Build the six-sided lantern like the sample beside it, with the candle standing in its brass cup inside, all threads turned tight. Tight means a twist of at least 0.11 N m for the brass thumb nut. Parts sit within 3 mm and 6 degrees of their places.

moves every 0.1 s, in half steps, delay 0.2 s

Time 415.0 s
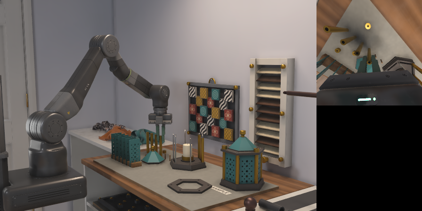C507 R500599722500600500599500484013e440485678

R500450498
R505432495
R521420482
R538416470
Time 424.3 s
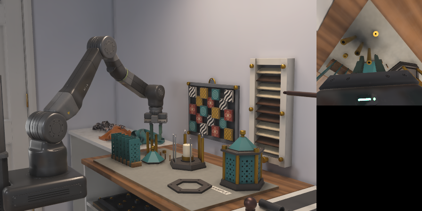C507 R495599730500600500599500484030e437486682

hold
R499498498500500500500
hold
hold
hold
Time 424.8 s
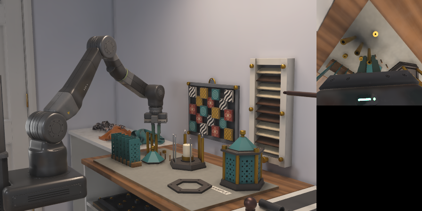C507 R495599730500600500599500484014e437486682

R499490498
R499478498
R500456498
R501428496
R505408487
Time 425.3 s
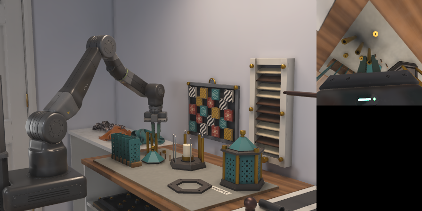C507 R495597730500600500599500484013e436485681

R515402471
R525410453
R535422436
R542436426
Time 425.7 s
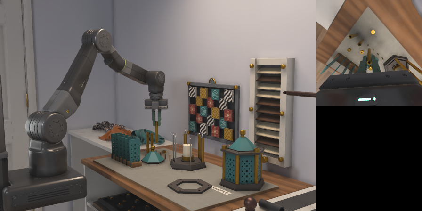C507 R496579727500600500599500484013e433478674

R546446418
R549456413
R551464411
R552472409
